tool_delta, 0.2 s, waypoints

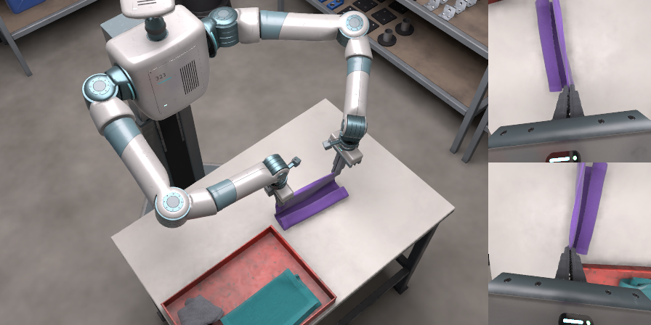R 36 1587 932, 7 99 12, 51 7 -86, 3. L 244 1584 1052, -13 99 0, -50 -7 87, 3. Base. Camera 1690, -5 82 57, 100 6 0

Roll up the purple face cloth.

R502539484506502502497 L500454480494502503497 B500500500
